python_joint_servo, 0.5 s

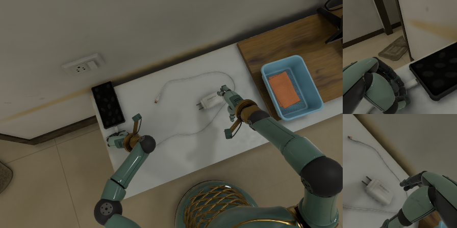R joints 153 -8 4 115 11 0 -2, 439 -136 98, 0 0 -100, 100 0 0, 81, tips 13 -10 103, 18 89 104, 3 90 105. L joints 84 35 77 88 44 93 -21, 502 247 -2, 47 0 -88, 0 -100 0, 0, tips 14 -31 90, 16 -43 92, 6 -36 56. Torso joints 231. Camera 306 102 917, 20 -7 -98, -36 -93 -1
right.servo_j([2.670, -0.140, 0.066, 2.012, 0.197, -0.005, -0.043])
right.gripper.move(0.081)
right.move_thumb(0.013, -0.010, 0.103)
right.move_index(0.018, 0.089, 0.104)
right.move_middle(0.003, 0.090, 0.105)
left.servo_j([1.460, 0.618, 1.348, 1.538, 0.762, 1.622, -0.371])
left.gripper.move(0.000)
left.move_thumb(0.014, -0.031, 0.090)
left.move_index(0.016, -0.043, 0.092)
left.move_middle(0.006, -0.036, 0.056)
torso.move(0.231)

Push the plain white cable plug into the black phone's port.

right.servo_j([2.664, -0.141, 0.064, 2.004, 0.198, -0.009, -0.042])
left.servo_j([1.460, 0.599, 1.349, 1.498, 0.765, 1.608, -0.388])
left.move_thumb(0.016, -0.042, 0.084)
left.move_index(0.018, -0.030, 0.083)
left.move_middle(0.006, -0.037, 0.055)
